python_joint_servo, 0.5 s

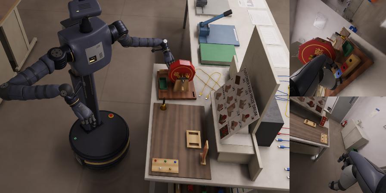R joints 73 82 -67 131 71 -66 37, 450 -293 324, -1 0 -100, 97 25 0, 46, tips 15 5 125, 15 88 125, 6 44 74, -10 40 66, -21 39 59. L joints -32 29 58 76 102 -79 -114, 237 593 55, 46 4 -89, -69 64 -33, 9, tips 15 -30 124, 15 -63 125, 6 -45 63, -10 -43 56, -22 -42 51. Torso joints 755. Base. Camera 1352 -715 1535, -50 47 -73, 67 75 2
right.servo_j([1.278, 1.436, -1.170, 2.280, 1.246, -1.148, 0.643])
right.gripper.move(0.046)
right.move_thumb(0.015, 0.005, 0.125)
right.move_index(0.015, 0.088, 0.125)
right.move_middle(0.006, 0.044, 0.074)
right.move_ring(-0.010, 0.040, 0.066)
right.move_little(-0.021, 0.039, 0.059)
left.servo_j([-0.565, 0.499, 1.006, 1.330, 1.789, -1.376, -1.989])
left.gripper.move(0.009)
left.move_thumb(0.015, -0.030, 0.124)
left.move_index(0.015, -0.063, 0.125)
left.move_middle(0.006, -0.045, 0.063)
left.move_ring(-0.010, -0.043, 0.056)
left.move_little(-0.022, -0.042, 0.051)
torso.move(0.755)
base.move(0.000, 0.000, 0.000)

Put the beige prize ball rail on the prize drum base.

left.servo_j([-0.638, 0.511, 0.942, 1.529, 1.586, -1.242, -1.822])
left.gripper.move(0.000)
left.move_thumb(0.017, -0.047, 0.118)
left.move_index(0.018, -0.046, 0.119)
left.move_ring(-0.011, -0.043, 0.056)
left.move_little(-0.022, -0.042, 0.050)
